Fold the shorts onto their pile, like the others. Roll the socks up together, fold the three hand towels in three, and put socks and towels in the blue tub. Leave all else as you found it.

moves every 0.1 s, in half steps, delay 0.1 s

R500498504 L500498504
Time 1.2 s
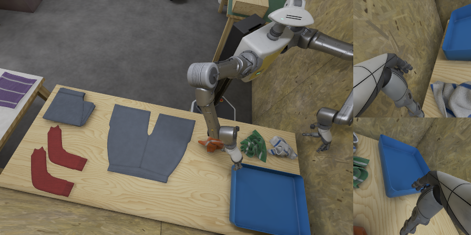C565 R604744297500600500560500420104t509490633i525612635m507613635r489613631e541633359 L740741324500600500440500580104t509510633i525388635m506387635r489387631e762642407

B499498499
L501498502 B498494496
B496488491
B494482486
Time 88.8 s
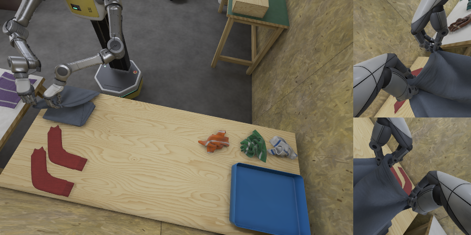C565 R299741377494594466535470411000t519554630i520567636m506557637r489553631e251709494 L333741373494594467559530575001t516463634i526446636m505446637r489449632e420706465

Rt503529481 Lt507454475
Rt503529481 Lt507454475
Rt503529481 Lt507454475
Rt503529481 Lt507454475
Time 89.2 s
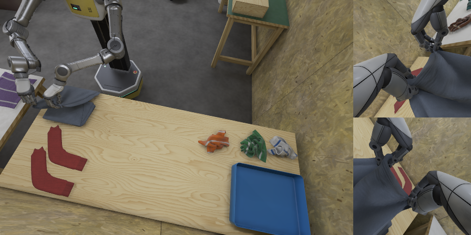C565 R299741377494594466535470411000t519554630i520567636m506557637r489553631e251709494 L333741373494594467559530575001t516463634i526446636m505446637r489449632e420706465

Rt503529481 Lt507454475
Rt503529481 Lt507454475
Rt503529481 Lt507454475
Rt503529481 Lt507454475
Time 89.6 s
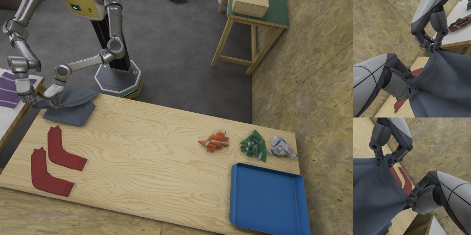C565 R299741377494594466535470411000t519554630i520567636m506557637r489553631e251709494 L333741373494594467559530575001t516463634i526446636m505446637r489449632e420706465

Rt503529481 Lt507454475
Rt503529481 Lt507454475
Rt503529481 Lt507454475
Rt503529481 Lt507454475
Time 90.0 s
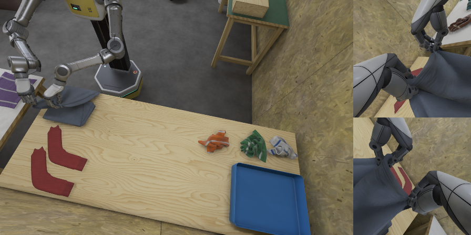C565 R299741377494594466535470411000t519554630i520567636m506557637r489553631e251709494 L333741373494594467559530575001t516463634i526446636m505446637r489449632e420706465

Rt503529481 Lt507454475
Rt503529481 Lt507454475
Rt503529481 Lt507454475
Rt503529481 Lt507454475 B501500500
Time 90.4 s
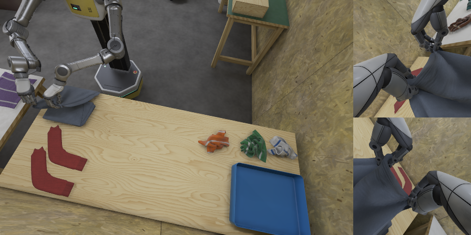C565 R299741377494594466535470411000t519554630i520567636m506557637r489553631e251709494 L333741373494594467559530575001t516463634i526446636m505446637r489449632e420706465

Rt503529481 Lt507454475 B506500500
Rt503529481 Lt507454475 B514500500
Rt503529481 Lt507454475 B522500500
Rt503529481 Lt507454475 B530500500
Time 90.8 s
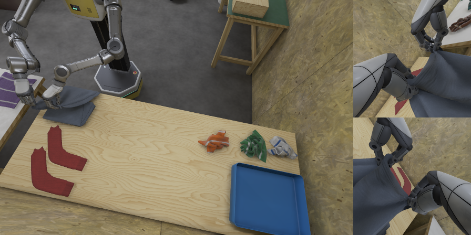C565 R299740374494594466535470411000t519554630i520567636m506557637r489553631e251709492 L332740370494594466559531575001t516463634i526446636m505446637r489449632e420706463

Rt503529481 Lt507454475 B537500500
Rt503529481 Lt507454475 B542500499
Rt503529481 Lt507454475 B544500499
Rt503529481 Lt507454475 B545500500
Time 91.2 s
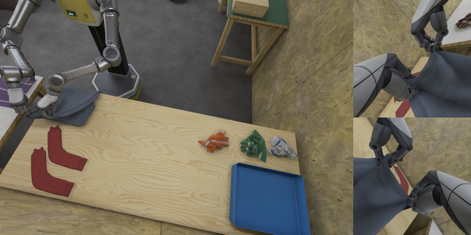C565 R295741355494594466535471411000t519554630i520567636m506557637r489553631e247709472 L329741351494594467559530575001t516463634i526446636m505446637r489449632e416706443

Rt503529481 Lt507454475 B545499500
Rt503529481 Lt507454475 B543499499
Rt503529481 Lt507454475 B538500499
Rt503529481 Lt507454475 B532500500
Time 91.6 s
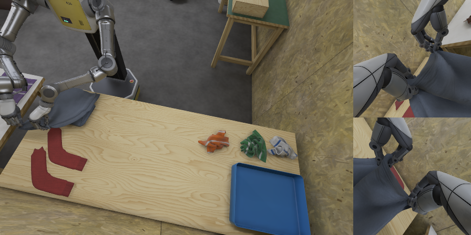C565 R292741339494594467535471411000t519554630i520567636m506557637r489553631e244709459 L325741335494594467559530575001t516463634i526446636m505446637r489449632e413706429

R503494505t503529481 Lt507454475 B525500500
Rt503529481 Lt507454475 B517500500
Rt503529481 Lt507454475 B509500500
Rt503529481 Lt507454475
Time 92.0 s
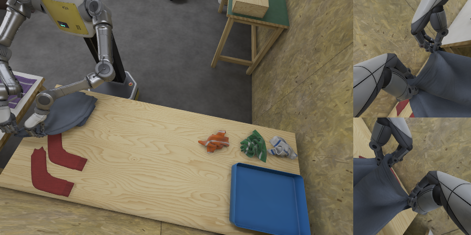C565 R290741330494594467535471411000t519554630i520567636m506557637r489553631e242709448 L324741326494594467559530575001t516463634i526446636m505446637r489449632e412706418

Rt503529481 Lt507454475
Rt503529481 Lt507454475
Rt503529481 Lt507454475
Rt503529481 Lt507454475
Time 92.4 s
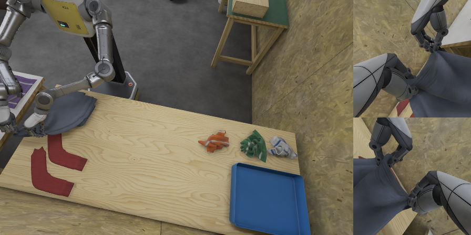C565 R290741330494594466535470411000t519554630i520567636m506557637r489553631e242709447 L324741326494594466559530574001t516463634i526446636m505446637r489449632e411706417

Rt503529481 Lt507454475
Rt503529481 Lt507454475
Rt503529481 Lt507454475
Rt503529481 Lt507454475
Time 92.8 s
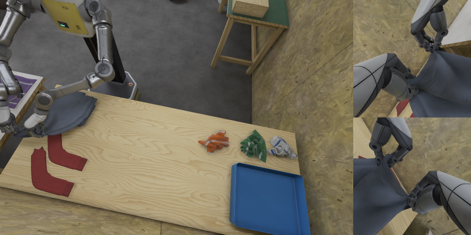C565 R290741330494594466535470411000t519554630i520567636m506557637r489553631e242709447 L324741326494594466559530574001t516463634i526446636m505446637r489449632e411706417

Rt503529481 Lt507454475
R500498500t503529481 L500498500t507454475
R499498494498500501500t503529481 L499498494498500501500t507454475
R497500488t503529481 L499498487t507454475
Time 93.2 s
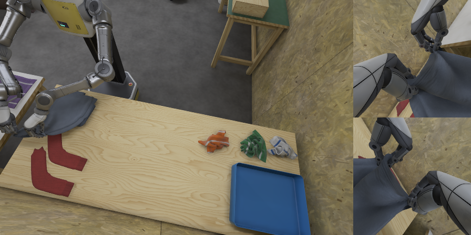C565 R290741329494594466535470411000t519554630i520567636m506557637r489553631e243709446 L324741325494594466559531574001t516463634i526446636m505446637r489449632e411706417

R494500478496500500500t503529481 L496500478496500500500t507454475
R494500474496500500500t503529481 L494500474496500500500t507454475
R493500477496500500500t503529481 L496502478496500500500t507454475
R496500486t503529481 L498500486t507454475
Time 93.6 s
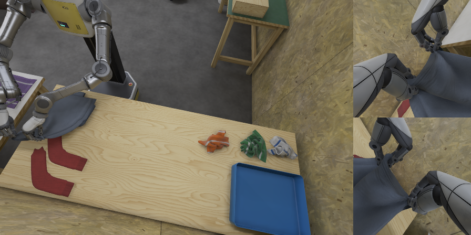C565 R289741324494593464535468412000t519554630i520567636m506557637r489553631e245708445 L323741320494593464559532574001t516463634i526446636m505446637r489449632e407706417

R498498496498500501500t503529481 L500498496t507454475
Rt503529481 L501496502498500501500t507454475
Rt503529481 Lt507454475
Rt503529481 Lt507454475
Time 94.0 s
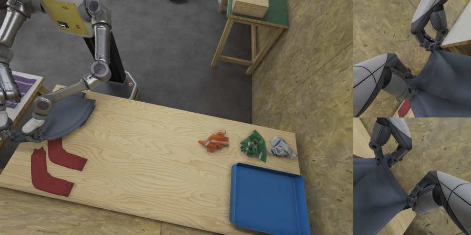C565 R289742323494593463535468412000t519554630i520567636m506557637r489553631e247707444 L323742319494593463559533573001t516463634i526446636m505446637r489449632e406706417

Rt503529481 Lt507454475
Rt503529481 Lt507454475
R501494513498500501500t503529481 L501492513t507454475
R504490527t503529481 L504488527498500501500t507454475
R507484543496500500500t503529481 L507484543496500502500t507454475
R511482557496500500500t503529481 L511480557496500500500t507454475
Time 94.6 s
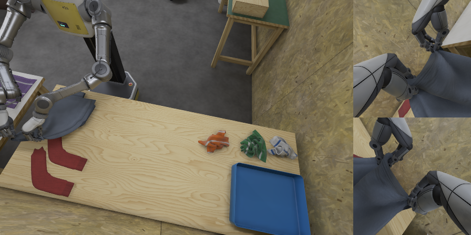C565 R289741326493592462535467412000t519554630i520567636m506557637r489553631e243710447 L323741322493592462559534573001t516463634i526446636m505446637r489449632e410708418

R512484563496500500500t503529481 L513482565496500500500t507454475
R513486565496500502500t503529481 L513486565496500502500t507454475
R511492566495500503500t503529481 L511492566496500502500t507454475e536518516
R513496565494500501500t503529481 L511496566494500501500t507454475e534518517
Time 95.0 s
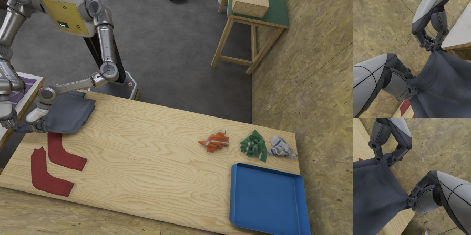C565 R291738337493591459535464414000t519554630i520567636m506557637r489553631e237714452 L325738333493591459558537572001t516463634i526446636m505446637r489449632e417711421

R511498566494500501500t503529481 L511498566494500501500t507454475
R512498567494500501500t503529481e478524533 L512498567494500501500t507454475
R512500567492500502500t503529481 L512498567492500502500t507454475
R514502567492500502500t503529481 L512500567492500502500t507454475
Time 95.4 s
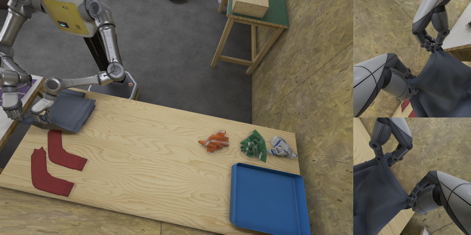C565 R293737350492589455535460415000t519554630i520567636m506557637r489553631e232721460 L327737346492589455558541571001t516463634i526446636m505446637r489449632e425716425

R514502567492500502500t503529481 L511502566492500502500t507454475
R514500567493500503500t503529481 L511500566492502502500t507454475
R512500567493500503500t503529481 L511500566494502501500t507454475
R512500567492500502500t503529481e487524533 L512500567493500499500t507454475e520520524
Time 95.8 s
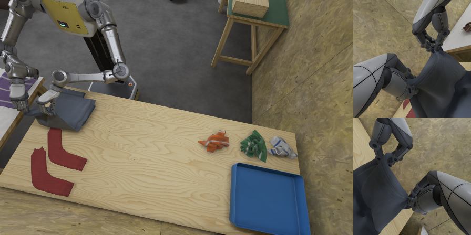C565 R296737366491585448536455418000t519554630i520567636m506557637r489553631e228729470 L330737362490585449557547567001t516462634i526446636m505446637r489449632e432725433

R512504567492498502500t503529481e488526536 L512504567491500500500t507454475e519524526
R513508565490500502500t503529481e495534540 L511508566488500503500t507454475e518532534
R512516563488500503500t503529481 L512514563488500503500t507454475
R513524560488500503500t503529481 L511522561487500501500t507454475
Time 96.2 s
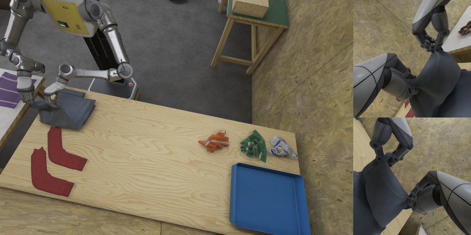C565 R298738378490582443537450422000t519554630i520567636m506557637r489553631e226734477 L332738374490582443557552564001t516462634i526446636m505446637r489449632e436729438

R512530558487500501500t503529481 L508528560487500501500t507454475
R510534559489500501500t503529481 L508532558489500501500t507454475
R509536557490500502500t503529481 L509536557489500501500t507454475e514536549
R510536555488500503500t503529481 L510536555488500503500t506454475e516534552
